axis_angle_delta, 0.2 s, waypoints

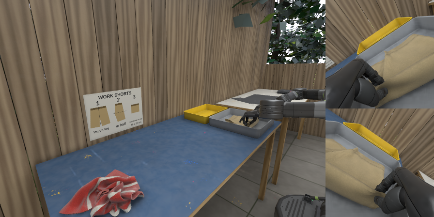R 504 -96 57, 26 12 -96, 97 0 26, 3, tips 13 37 123, 22 52 126, 4 58 124, -13 50 123, -27 49 109. L 505 108 57, 26 -12 -96, -96 1 -27, 1, tips 19 -34 123, 21 -50 126, 5 -49 123, -13 -47 122, -28 -86 110. Base. Camera 109 1328 491, 71 -66 -26, -69 -73 -3

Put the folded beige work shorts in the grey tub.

right position: -0.2 0.0 -0.5; rotation: -0.02 1.00 0.04 0.3; gripper: 0.0; thumb: 0.8 3.5 -1.9; index: -0.3 -2.6 -1.3; middle: 0.0 -0.8 -0.4; ring: 0.1 -0.3 -0.1
left position: -0.2 0.1 -0.6; rotation: -0.01 1.00 0.02 0.6; gripper: 0.0; thumb: 0.1 -3.3 -1.6; index: -0.3 2.3 -1.3; middle: 0.0 0.7 -0.4; ring: 0.0 0.0 0.0; little: 0.0 0.0 0.0
base: 0.0 0.0 0.0
